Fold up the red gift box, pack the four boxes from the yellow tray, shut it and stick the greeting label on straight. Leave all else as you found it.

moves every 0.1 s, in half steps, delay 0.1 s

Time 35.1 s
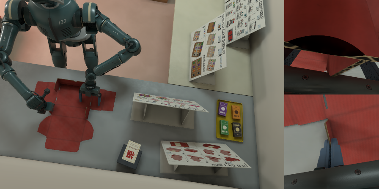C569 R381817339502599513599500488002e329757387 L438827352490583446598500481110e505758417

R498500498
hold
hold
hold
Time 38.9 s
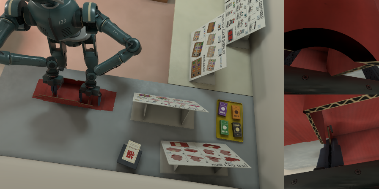C569 R383819365492581442599499485003e319743389 L438827353489583445598500481110e506758418

hold
R502516506
hold
hold
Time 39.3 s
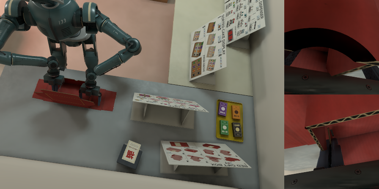C569 R384821366491581443599500485003e321744388 L438827353489583445598500481110e506758418

L504514500498500500460
L504506500498500500460
L504504502498500500460
L504504500496500500460
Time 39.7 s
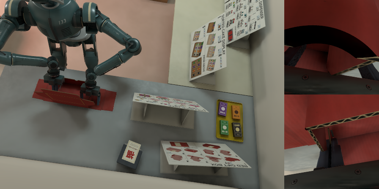C569 R384821366491582443599500485003e321744388 L438827353489583446598500481093e506758418

L504506500496500500460
L502506500498500500460
L502508502498500500460
L502506500498500502460
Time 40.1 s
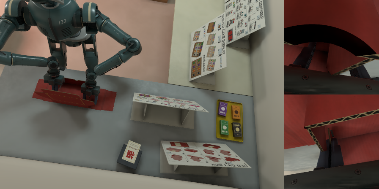C569 R384821366491582443599500485003e321744388 L438827353490583445598500481057e506758418

L502508500498498502460
L502508500498498500460
L502508502498500500466
hold
